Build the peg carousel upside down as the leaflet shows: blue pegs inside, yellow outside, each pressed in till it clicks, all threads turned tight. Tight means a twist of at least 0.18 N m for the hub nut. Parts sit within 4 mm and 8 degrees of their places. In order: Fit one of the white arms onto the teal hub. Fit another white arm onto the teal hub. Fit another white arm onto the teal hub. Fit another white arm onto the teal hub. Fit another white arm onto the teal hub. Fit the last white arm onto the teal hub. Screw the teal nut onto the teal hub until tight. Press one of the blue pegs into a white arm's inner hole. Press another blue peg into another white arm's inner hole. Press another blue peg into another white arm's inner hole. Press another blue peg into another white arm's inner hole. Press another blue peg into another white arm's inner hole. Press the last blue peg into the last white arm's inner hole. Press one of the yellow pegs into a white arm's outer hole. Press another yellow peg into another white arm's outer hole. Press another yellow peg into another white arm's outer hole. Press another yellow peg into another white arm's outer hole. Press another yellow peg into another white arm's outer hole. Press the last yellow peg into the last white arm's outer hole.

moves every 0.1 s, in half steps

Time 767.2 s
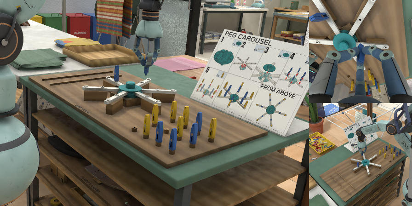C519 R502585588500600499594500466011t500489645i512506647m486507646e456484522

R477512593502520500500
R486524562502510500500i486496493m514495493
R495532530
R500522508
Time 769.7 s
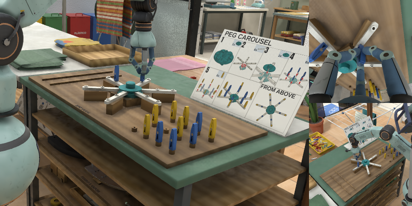C519 R500597599504600496594495466009t500491645i512507646m487508646e456496535

hold
hold
hold
R500506500
R500500500t500507496i483493491m517494491
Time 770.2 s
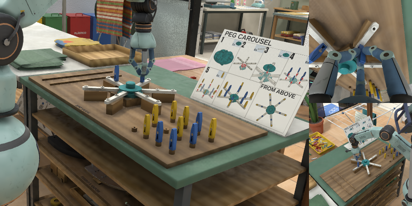C519 R500597599504600496594495466009t500491645i512507646m487508646e456497535

R500500500t500502499i494498498m506498498
Rt500499500i501500500m499500500
Rt500497500i502502500m498501500
Rt500495500i504502500m496502500
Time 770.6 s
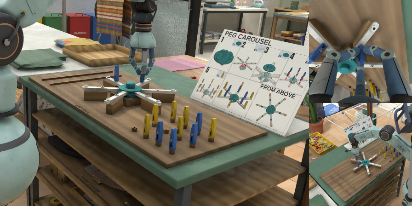C519 R500597599504600496594495466015t500488645i514508647m485509646e456497535

Rt500488501i507505500m492505500
hold
Ri504502500m498502500
hold
hold
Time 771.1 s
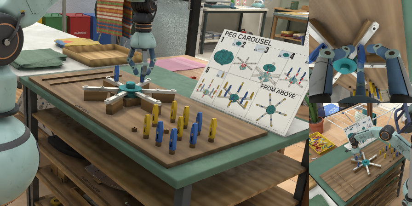C519 R500597599504600496594495466031t500477646i520512647m479512646e456497535

R500494500
R500472500
R502450494500498500500
R515440468500492500500
